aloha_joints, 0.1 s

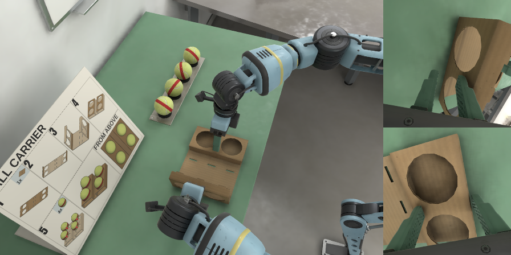R joints 121 9 -100 51 -77 75 46, 655 -58 33, 2 15 -99, -10 -98 -15, 70. L joints 112 25 -81 45 -64 80 10, 674 173 59, -4 -59 -80, -7 -80 59, 27. Torso joints 352. Base. Camera 582 549 904, 16 -58 -80, -97 -26 -1
[1.956, 0.443, -1.408, 0.784, -1.115, 1.390, 0.182, 0.25, 2.109, 0.149, -1.752, 0.892, -1.351, 1.315, 0.811, 0.64, 0.352, 0.000, 0.000, 0.000]

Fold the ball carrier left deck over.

[1.976, 0.398, -1.458, 0.821, -1.179, 1.355, 0.268, 0.54, 2.101, 0.141, -1.758, 0.879, -1.355, 1.316, 0.809, 0.64, 0.352, 0.000, 0.000, 0.000]
